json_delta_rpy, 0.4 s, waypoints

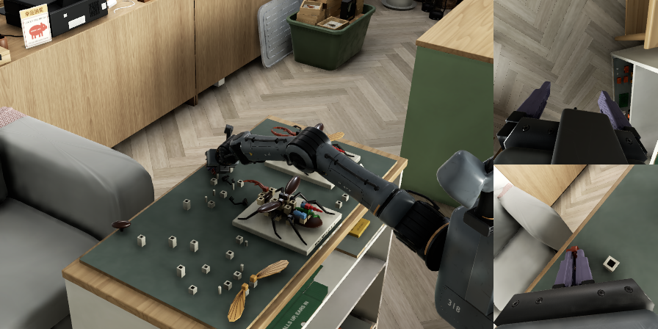R 145 -1035 873, -8 -72 -69, -94 28 -19, 9. L 462 -37 707, 0 0 -100, 0 -100 0, 94. Base. Camera 1135 634 2110, -47 -70 -54, -84 55 2

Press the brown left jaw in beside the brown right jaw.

{"right": {"position": {"x": 0.4, "y": -0.6, "z": 20.9}, "rotation": {"roll": -0.1, "pitch": 0.0, "yaw": 0.1}, "grip": 0.00}, "left": {"position": {"x": -0.2, "y": 0.0, "z": 0.0}}, "base": {"forward": 0.0, "left": 0.1, "turn_left": 0.0}}
